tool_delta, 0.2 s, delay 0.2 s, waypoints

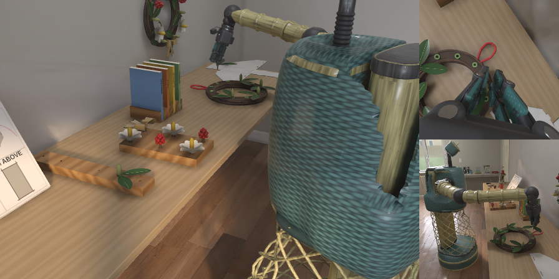R 41 523 2060, -33 94 -8, -23 0 97, 13. Base. Camera 684, 1 43 90, 100 -2 0

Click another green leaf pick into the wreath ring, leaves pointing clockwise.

R483500547500500500487 B500500500
